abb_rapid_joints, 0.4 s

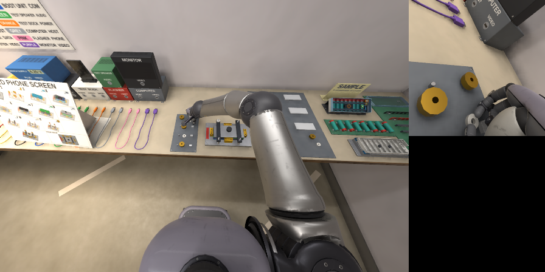R joints 104 -5 33 68 96 15 -128, 594 94 -2, -1 0 -100, 87 50 0, 6, tips 15 25 90, 15 50 91, 5 37 56, -8 34 50. Torso joints 763. Base. Head 2 58. Camera 120 2 597, 53 2 -85, 4 -100 0
MoveAbsJ [104.3,-5.0,33.2,68.4,96.3,15.5,-127.6], vmax, fine, tool0;
g_MoveTo 5.7;
Set_thumb [14.8,25.2,90.2];
Set_index [15.4,50.4,91.2];
Set_middle [5.4,36.8,55.8];
Set_ring [-8.4,33.8,50.0];
Set_torso [763.0];
Set_base [0.0,0.0,0.0];
Set_head [2.4,57.9];

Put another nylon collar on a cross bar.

MoveAbsJ [110.5,-1.9,35.5,74.5,97.0,17.7,-128.2], vmax, fine, tool0;
g_MoveTo 0.0;
Set_thumb [15.1,28.9,88.5];
Set_index [16.1,46.3,89.4];
Set_middle [5.4,37.3,54.7];
Set_ring [-8.4,34.3,49.0];
Set_base [0.1,-0.1,0.0];
